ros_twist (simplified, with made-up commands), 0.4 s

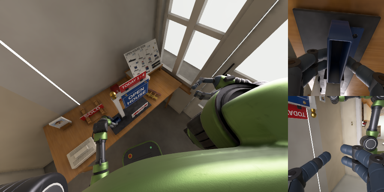R 248 -325 1275, 18 97 -16, -98 19 1, 16, tips 0 -17 145, 12 16 146, -12 16 146. L 429 140 774, 12 -33 -94, 93 37 -1, 23, tips 0 21 145, 12 -19 146, -12 -19 146. Base. Camera 96 -25 1620, 50 -18 -85, -34 -94 0

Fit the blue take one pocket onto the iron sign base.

right_twist: {linear: {x: 0.000, y: 0.000, z: 0.000}, angular: {x: 0.00, y: 0.00, z: 0.00}}
right_gripper: {position: 0.016}
right_thumb: {thumb_x: 0.000, thumb_y: 0.000, thumb_z: 0.000}
right_index: {index_x: 0.000, index_y: 0.000, index_z: 0.000}
right_middle: {middle_x: 0.000, middle_y: 0.000, middle_z: 0.000}
left_twist: {linear: {x: 0.000, y: 0.001, z: -0.024}, angular: {x: 0.00, y: 0.00, z: 0.00}}
left_gripper: {position: 0.008}
left_thumb: {thumb_x: 0.000, thumb_y: 0.000, thumb_z: 0.000}
left_index: {index_x: 0.000, index_y: 0.000, index_z: 0.000}
left_middle: {middle_x: 0.000, middle_y: 0.000, middle_z: 0.000}
cmd_vel: {linear: {x: 0.000, y: 0.000}, angular: {z: 0.000}}
